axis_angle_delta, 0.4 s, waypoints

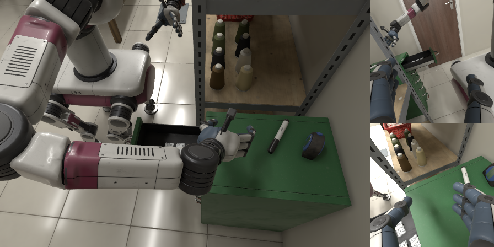R 615 -394 213, 32 73 -61, 92 -40 0, 77, tips 0 -48 145, 23 47 147, 0 47 147, -23 47 147. L 344 87 154, -12 -99 -7, -92 14 -37, 126, tips 0 76 145, 23 -74 147, 0 -74 147, -23 -74 147. Camera 560 -707 747, -11 52 -85, 99 11 -6

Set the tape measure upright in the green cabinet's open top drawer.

right position: 16.0 -2.4 -0.4; rotation: -0.19 0.09 -0.98 8.3; gripper: 7.7; thumb: 0.0 0.0 0.0; index: 0.0 0.0 0.0; middle: 0.0 0.0 0.0; ring: 0.0 0.0 0.0
left position: 0.0 0.0 0.0
